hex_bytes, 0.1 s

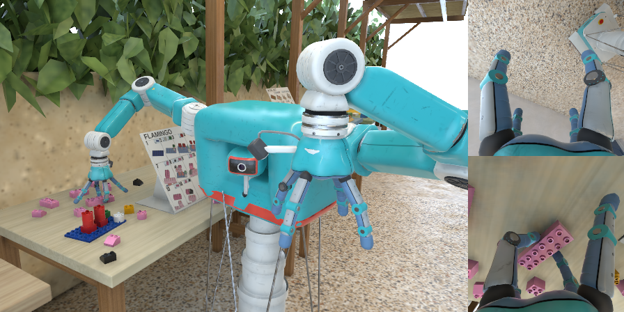R -479 465 1218, 0 100 0, 66 0 -75, 32, tips 0 -22 123, 92 0 112, 0 23 123, -92 0 112. L 121 208 459, 0 100 0, -70 0 72, 126, tips 0 73 123, 73 0 123, 0 -73 123, -73 0 123. Base. Camera 482, 0 24 97, 100 -1 0

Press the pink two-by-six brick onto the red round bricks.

800800800800800800CE38008118008008008008007EE7FF800800800800800800800800800000800800800800800800800800800800800800800800800
